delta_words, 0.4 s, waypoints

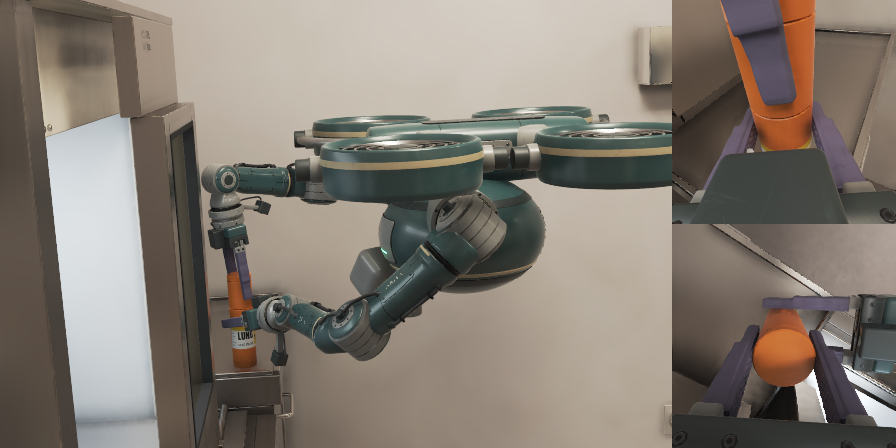R -212 452 1819, 10 99 6, 48 0 -88, 48. L -221 515 1827, -54 27 80, 83 0 56, 46. Camera 605, -1 18 98, 100 5 0

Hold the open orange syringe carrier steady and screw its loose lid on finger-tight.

R down 1 near 2 cw 55 close 6 L right 0 tipaway 0 close 10
